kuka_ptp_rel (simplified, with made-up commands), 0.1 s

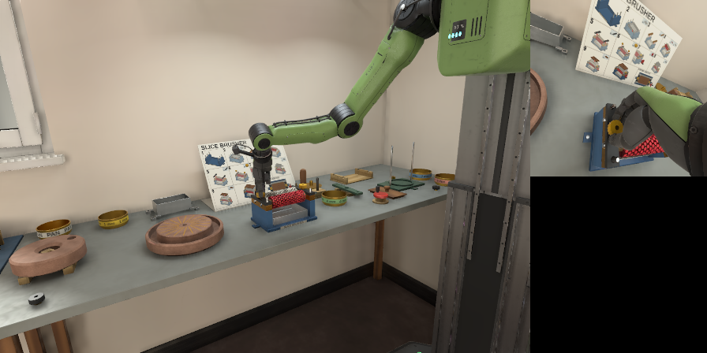R joints 15 30 72 -98 104, 430 -475 124, 4 12 -99, -42 -90 -12, 23, tips 15 28 125, 24 66 125, 6 65 125, -10 42 56. Torso joints 893. Base. Camera 829 452 438, -40 -88 -25, -90 42 -5

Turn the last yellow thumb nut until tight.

PTP_REL {A1 -0.39, A2 0.08, A3 0.55, A4 0.19, A5 -0.13}
GRIP(8.8)
SET_thumb({thumb_x -0.9, thumb_y -6.1, thumb_z 1.5})
SET_index({index_x 0.5, index_y 2.5, index_z 0.5})
SET_middle({middle_x 0.0, middle_y 2.0, middle_z 0.5})
SET_ring({ring_x 0.0, ring_y -0.1, ring_z 1.3})
